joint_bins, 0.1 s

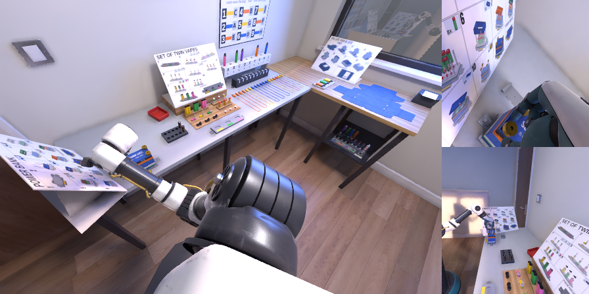R joints 23 10 104 1 -88 14, 534 -303 102, 0 0 -100, 97 -24 0, 15, tips 15 26 124, 15 68 125, 6 44 74, -10 40 66, -22 39 60. Torso joints 348. Base. Head -69 47. Camera 37 -78 647, 22 -63 -74, -93 -36 3

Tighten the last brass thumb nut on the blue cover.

128 128 128 128 128 128 41 128 128 128 128 128 128 128 128 128 128 128 128 128 128 128 128 128 128 128 128 128
